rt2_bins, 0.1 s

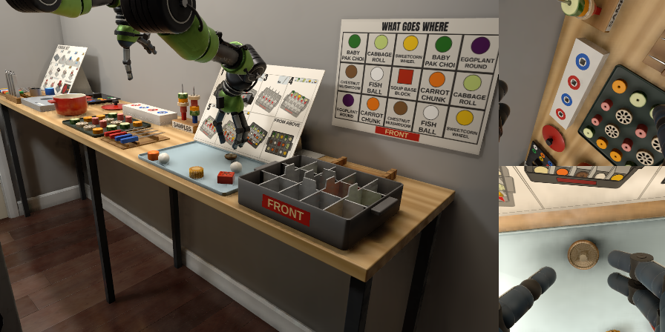R 571 -163 63, 0 0 -100, -27 -96 0, 46, tips 0 -32 146, 12 31 147, -12 31 147. L 705 293 252, 53 10 -84, -84 -5 -54, 126, tips 0 75 145, 12 -74 147, -12 -74 147. Base. Camera -323 -709 369, 83 44 -35, 48 -88 1

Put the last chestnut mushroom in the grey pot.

0 128 128 124 128 128 128 160 128 128 128 128 128 128 128 128 128 128 128 128 128 128 128 0 128 128 128 128 128 128 128 128 128 128 128 128
